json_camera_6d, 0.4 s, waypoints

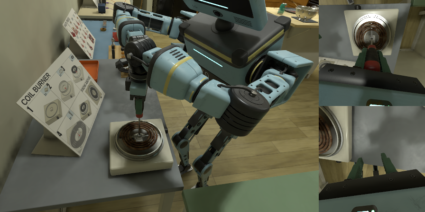R -94 -80 899, -8 77 63, -56 -56 61, 50. L -69 5 688, -8 77 64, -6 64 -77, 29. Base. Camera 681, 8 -76 -64
{"right": {"position": [-0.094, -0.080, 0.899], "rotation": [-0.823, 0.309, -0.476, -0.562, -0.560, 0.608], "gripper": 0.050}, "left": {"position": [-0.069, 0.005, 0.688], "rotation": [0.995, 0.100, 0.004, -0.061, 0.636, -0.769], "gripper": 0.029}, "base": [0.000, 0.000, 0.000]}

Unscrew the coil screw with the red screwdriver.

{"right": {"position": [-0.094, -0.080, 0.899], "rotation": [-0.823, 0.309, -0.476, -0.562, -0.560, 0.608], "gripper": 0.050}, "left": {"position": [-0.068, 0.008, 0.689], "rotation": [0.714, -0.404, 0.572, 0.695, 0.504, -0.512], "gripper": 0.000}, "base": [0.000, 0.000, 0.000]}
